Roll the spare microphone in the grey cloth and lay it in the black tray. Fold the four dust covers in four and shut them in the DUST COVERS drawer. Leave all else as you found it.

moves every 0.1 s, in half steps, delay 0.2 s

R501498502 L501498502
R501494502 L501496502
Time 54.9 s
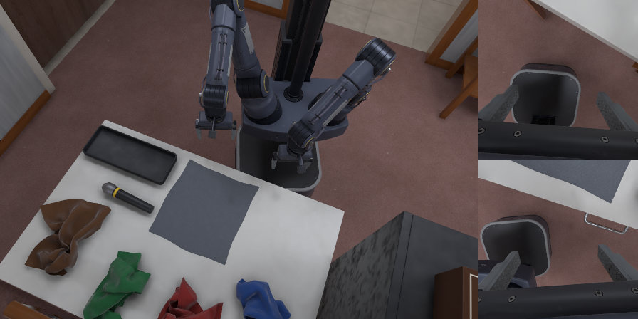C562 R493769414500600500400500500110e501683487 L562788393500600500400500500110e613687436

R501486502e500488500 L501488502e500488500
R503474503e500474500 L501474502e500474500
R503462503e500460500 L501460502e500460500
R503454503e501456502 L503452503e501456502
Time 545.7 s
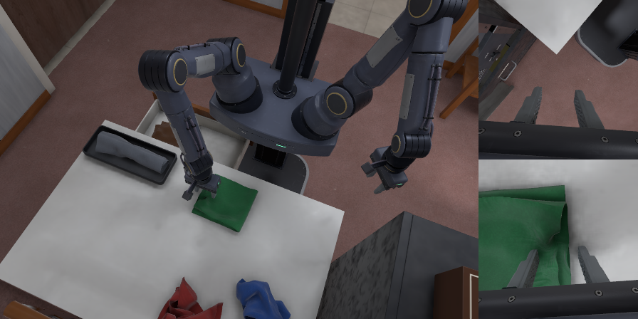C562 R485787366505600498407505537055e465654387 L614734353500600500477500597045e613620409

R508504499
R506504500499500498494
R506502500499500498493
R504502500500500500490
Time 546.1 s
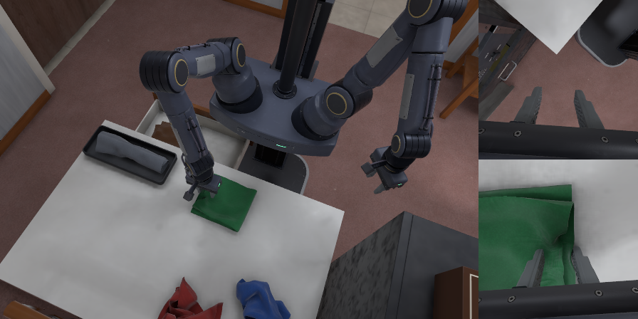C562 R486787365506600498407506537035e465655387 L614734353500600500477500597045e613620409

R504504500500500500495
R503504501500500500497
R504504500
R506504500501500502490
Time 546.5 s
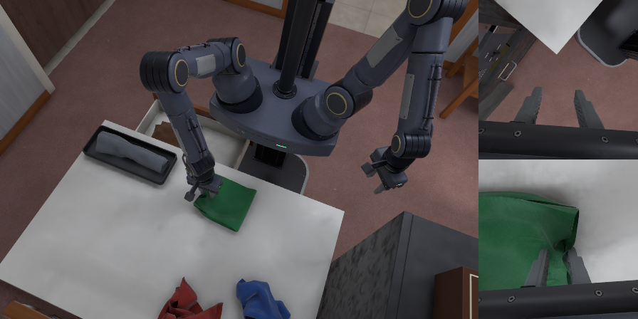C562 R487787365506600498407507537027e465655387 L614734353500600500477500597045e613620409

hold
R505504502500500500491
R505504502
R503504503500500500496
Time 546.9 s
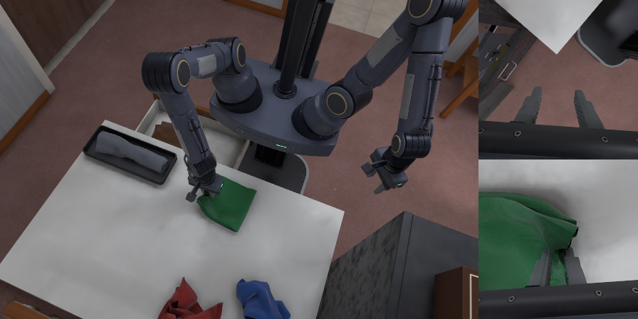C562 R488786364506600498407507537011e466654386 L614734353500600500477500597045e613620409

R505504502
R506506500
R506504500
R506504500
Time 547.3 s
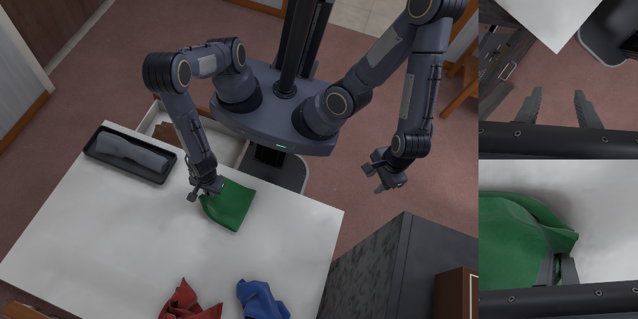C562 R489786364506600498407507537007e467654386 L614734353500600500477500597045e613620409

hold
hold
hold
R505494502
R507484502
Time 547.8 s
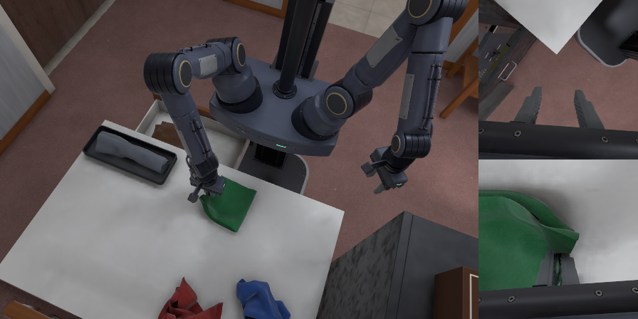C562 R489786364506600498407506537007e468654385 L614734353500600500477500597045e613620409

R508476499
R506472500
R508470499
R510468498
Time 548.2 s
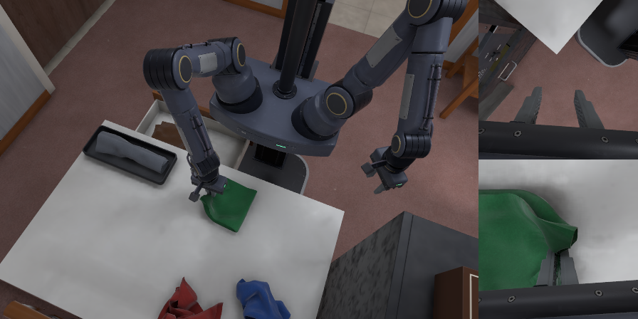C562 R491782363506600498407507537006e467652388 L614734353500600500477500597045e613620409

R512466497499500498500
R514464497
R517462495
R521460494
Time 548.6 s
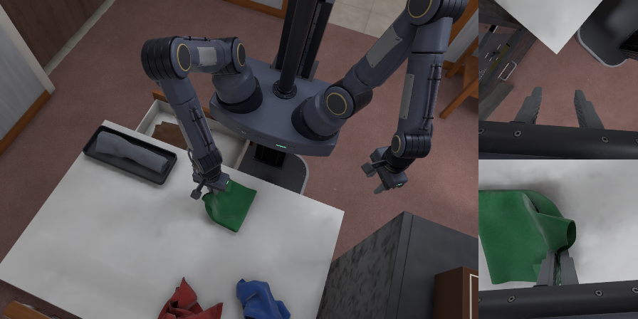C562 R493776362507600497407507537006e467647392 L614734353500600500477500597045e613620409

R525458492
R524458490
R524458490
R523458493
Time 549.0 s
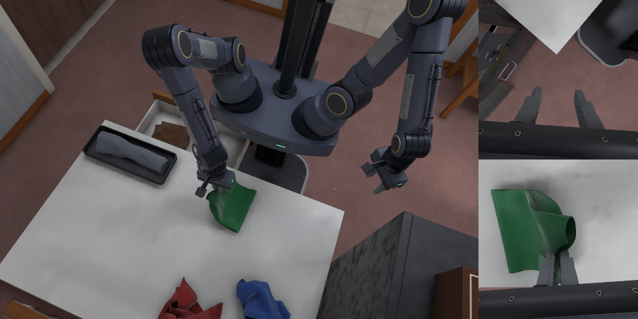C562 R498767361507600497407507537006e468643396 L614734353500600500477500597045e613620409

R519458495501500502500
R520456496
R521454498501500502500
R520456501501500502500
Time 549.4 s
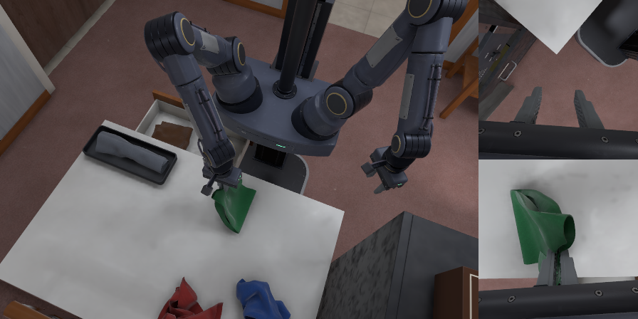C562 R502759359506600498407506537006e470639400 L614734353500600500477500597045e613620409

R518454502e502484521
R520452503501500502500e502484523
R519452503
R519456503501500502500
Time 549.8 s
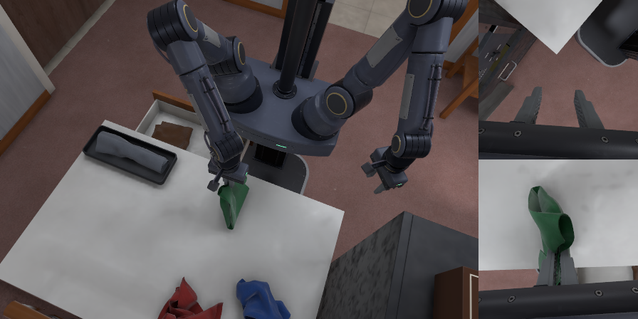C562 R506749359505600498407505537006e471635405 L614734353500600500477500597045e613620409

R510470505
hold
hold
hold
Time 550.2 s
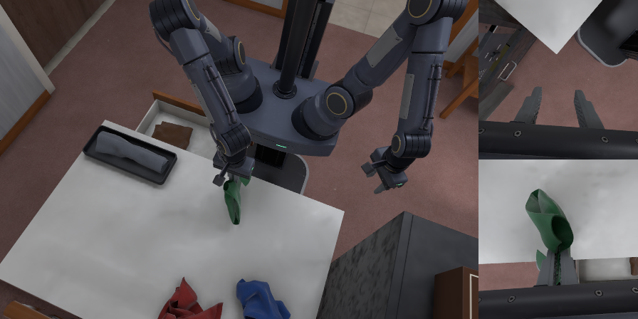C562 R509743359504600498407504537006e472633408 L614734353500600500477500597045e613620409

hold
hold
hold
hold
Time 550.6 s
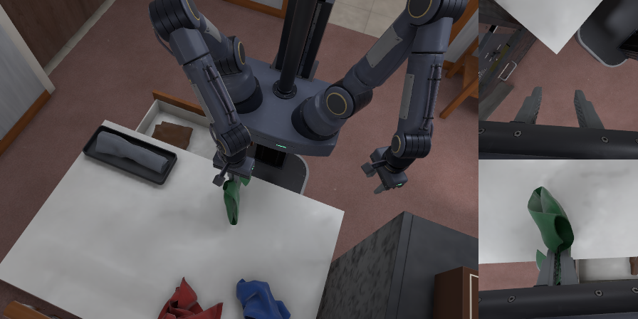C562 R509743359504600499407504537005e472633408 L614734353500600500477500597045e613620409

hold
hold
hold
hold
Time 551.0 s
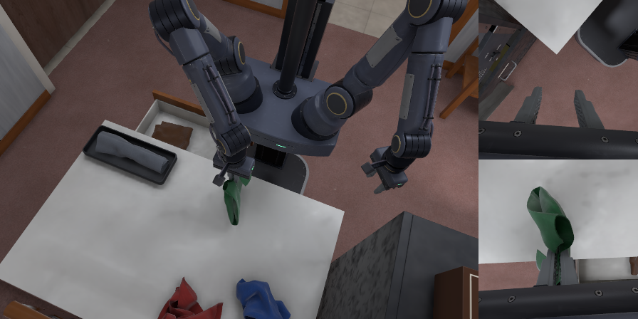C562 R509743359504600499407504537006e472633408 L614734353500600500477500597045e613620409

hold
hold
hold
hold
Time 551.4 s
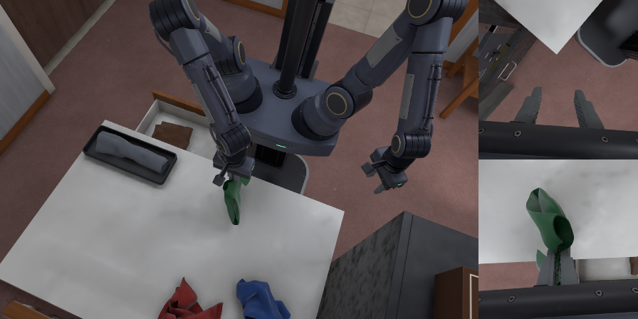C562 R509743359504600499407504537005e472633408 L614734353500600500477500597045e613620409

hold
hold
hold
hold
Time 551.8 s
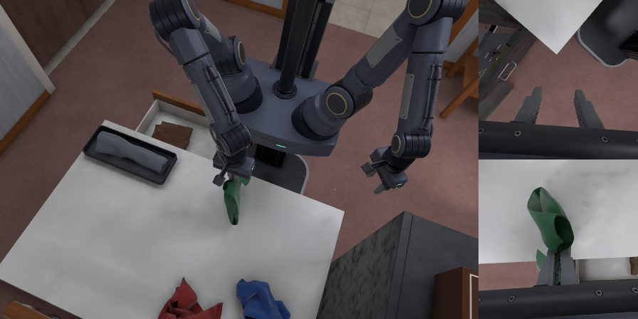C562 R509743359504600499407504537006e472633408 L614734353500600500477500597045e613620409

hold
hold
B499500500
B492500500
B478500500
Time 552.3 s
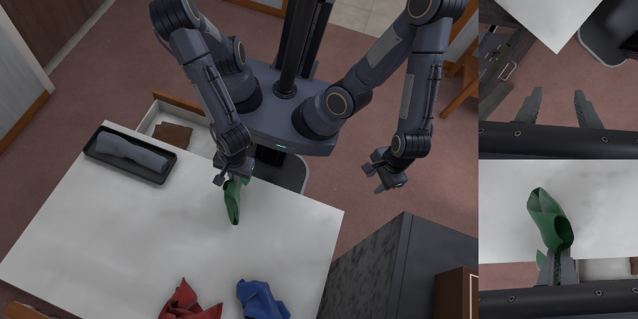C562 R509743359504600499407504537006e472633408 L614734353500600500477500597045e613620409

B462500500
B449500500
B443500500
B440500500
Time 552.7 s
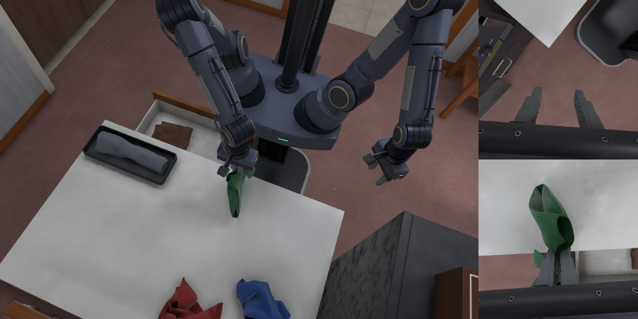C562 R514743372504600498407504537006e477632421 L619734366500600500477501597045e617620422

B444500500
B454500500
B468500500
B483500500
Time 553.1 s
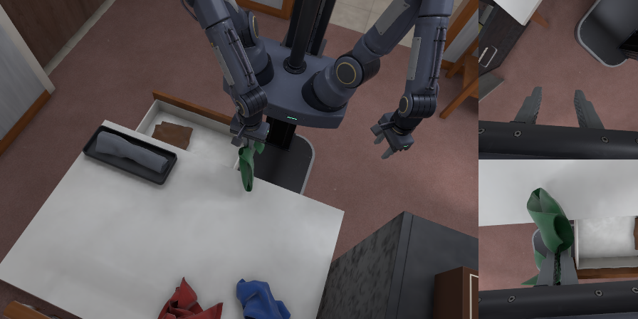C562 R522743393504600498407504537005e485633441 L627734387500600499477501597045e626620442

hold
hold
hold
hold
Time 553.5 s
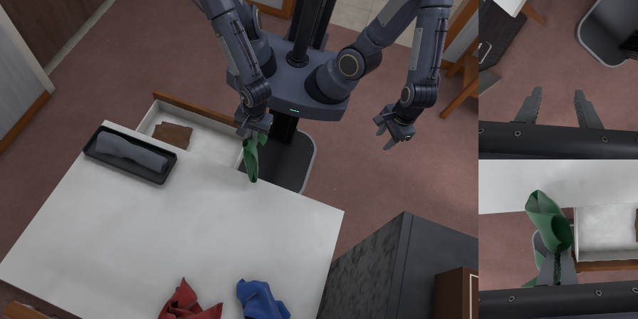C562 R523743396504600499407504537005e487633445 L628734390500600500477501597045e628620446

hold
hold
hold
hold
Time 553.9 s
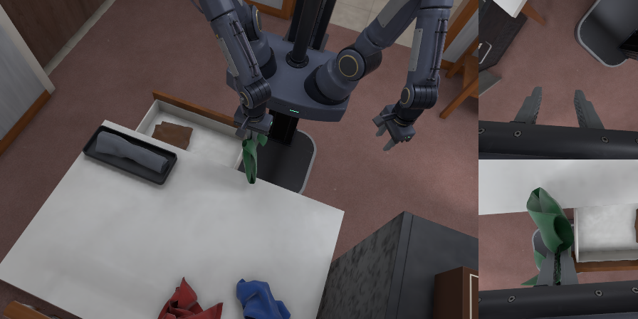C562 R523743396504600499407504537005e487633445 L629734391500600500477500597045e628620446

hold
hold
hold
hold
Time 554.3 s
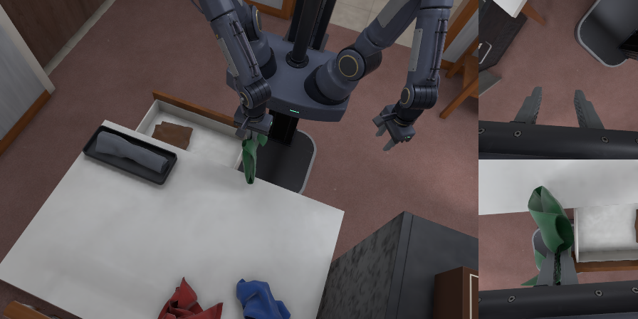C562 R523743396504600499407504537005e487633445 L629734390500600500477500597045e628620446

hold
hold
hold
R482502520
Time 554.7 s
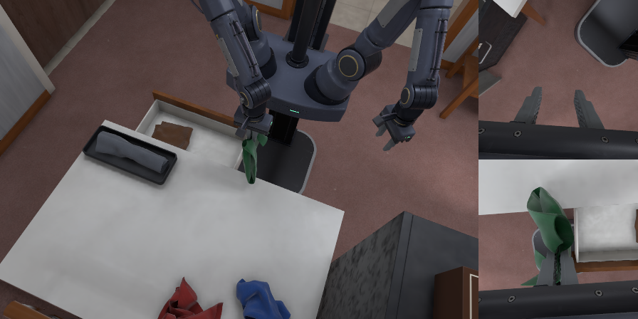C562 R523743396504600499407504537005e487633445 L629734390500600500477500597045e628620446

R467506537
R458512547
R461514543
R466518539
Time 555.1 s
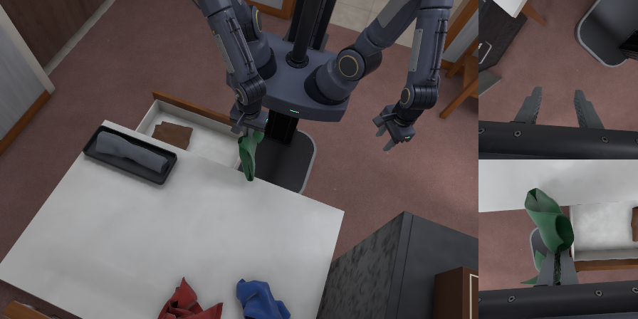C562 R518745402504600498407504537005e484631449 L629734391500600500477500597045e628620446

R468522538501500502500
R472526537
R475530534500500500500
R478536530
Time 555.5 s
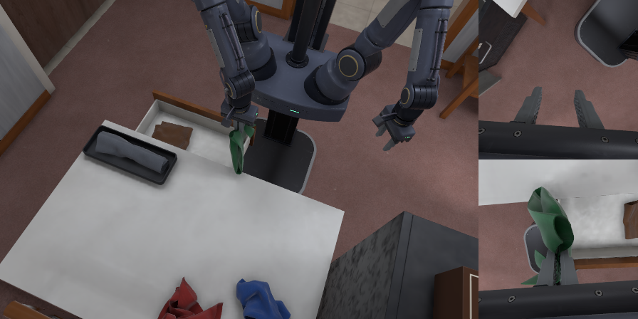C562 R511749409503600499407503537005e482631452 L628734390500600500477500597045e628620446

R478544530
R481548527499500498500
R482550526
R487548520
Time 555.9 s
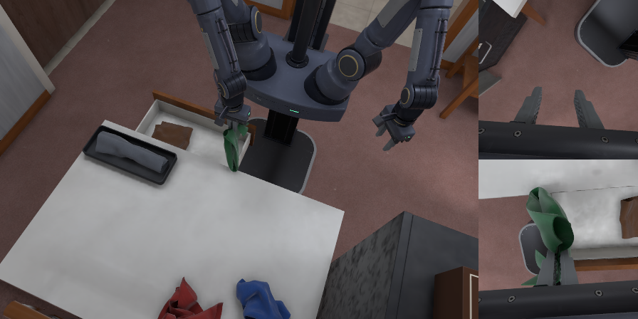C562 R507758415504600499407504537005e480633449 L628734390500600500477500597045e628620446

R489546517
R494544511499500498500
R495542509
R496540506
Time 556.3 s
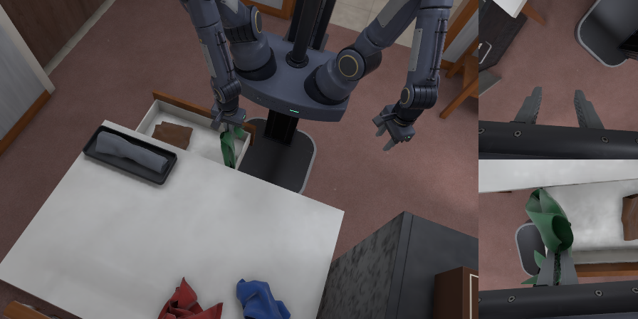C562 R504768418505600499407505537005e481637441 L628734390500600500477501597045e628620446

R498538505
R500536504497500499500
R499536503
R499522503
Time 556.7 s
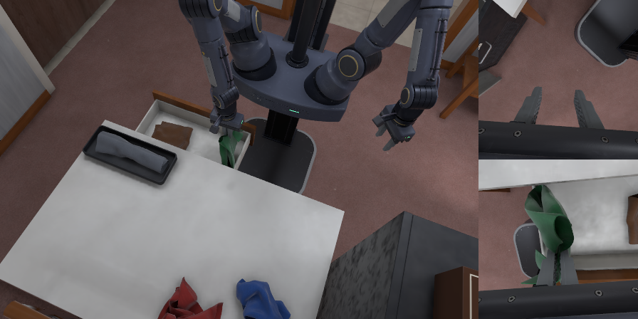C562 R504777419506600498407506537005e486642432 L628734390500600500477501597045e628620446

hold
hold
hold
hold
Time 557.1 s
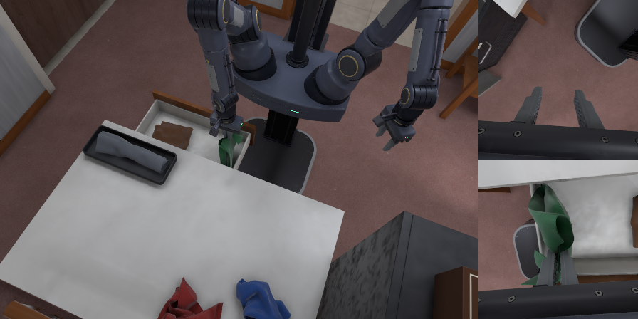C562 R504779419506600497407507537005e490644429 L629734391500600500477501597045e628620446

hold
hold
R501500502
hold
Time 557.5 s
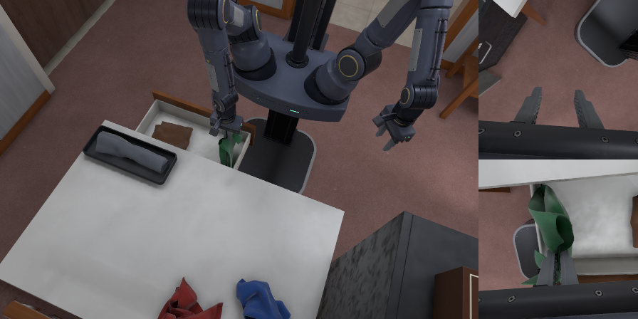C562 R504779419506600497407507537005e490644429 L629734390500600500477500597045e628620446

hold
hold
R499512503499500498500
R499522503
R497528503499500498500
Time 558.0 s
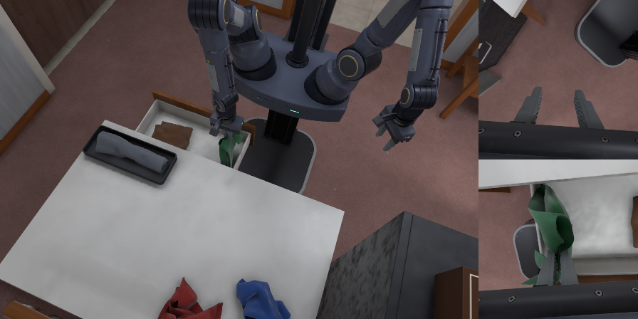C562 R504780419506600497407507537005e490644428 L629734390500600500477500597045e628620446

R495528504499500496500
R490528506498500494500
R482528509497500493500e496530478
R477528511496500491500e486532480
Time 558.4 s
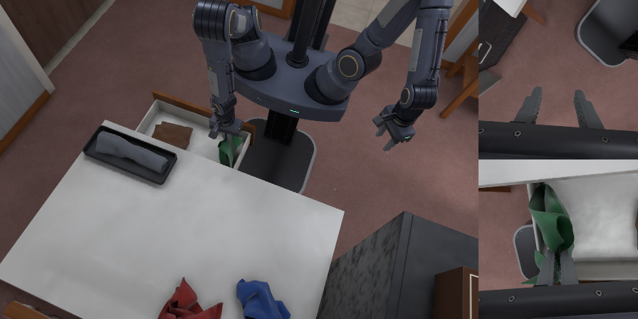C562 R503786419509600497407509536005e493650422 L629734390500600500477500597045e628620446

R475528512496500491500e473532485
R470528512494502491500e458534491
R471528514494500491500e451536496
R471528514496500489500e444536500
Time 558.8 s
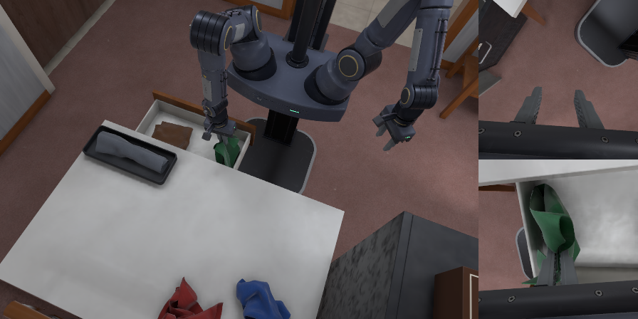C562 R498792421515599495408516536005e488657419 L629734390500600500477501597045e628620446

R471528514496500489500e442536506
R469528514496500489500e440536511
R471528514496500489500
R473526513496500491500
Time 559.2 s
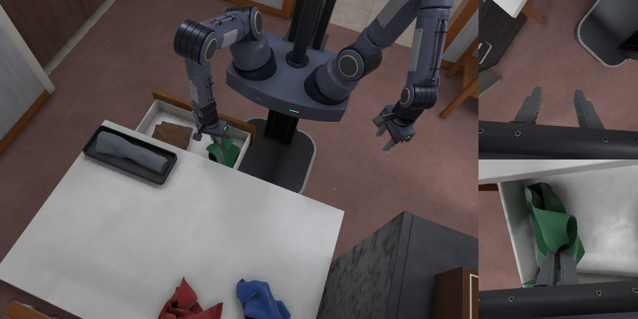C562 R492798424522597491410524536005e476664419 L628734390500600500477500597045e628620446

R475526512496500491500
R476524510496500491500
R475526512496500491500
R475526512496500491500
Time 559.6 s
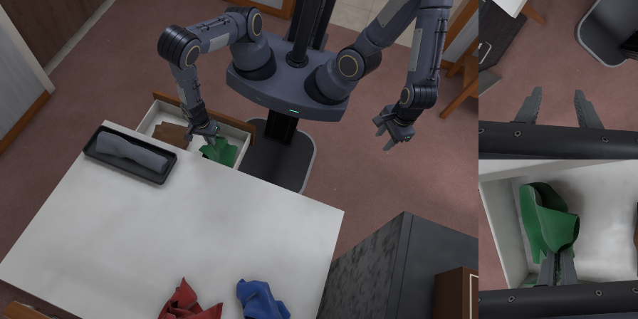C562 R487803426529595489412531535005e467671422 L628734391500600500477500597045e628620446

R477524511496500491500
R478524511497500493500
R478524511495500493500
R478524511494502491500
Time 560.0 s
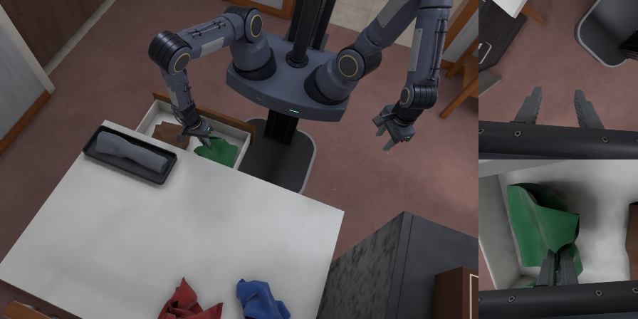C562 R482809428535593487414538534005e461678424 L628734391500600500477501597045e628620446

R478522509496502491500
R480522508496500491500
R480522508496500491500
R480522510496500491500
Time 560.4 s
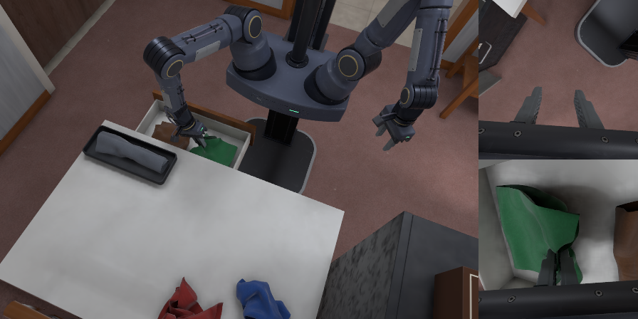C562 R477814430541590484417544534005e456685425 L628734391500600500477501597045e628620446

R482520509497500493500
R490512506
hold
R501500502
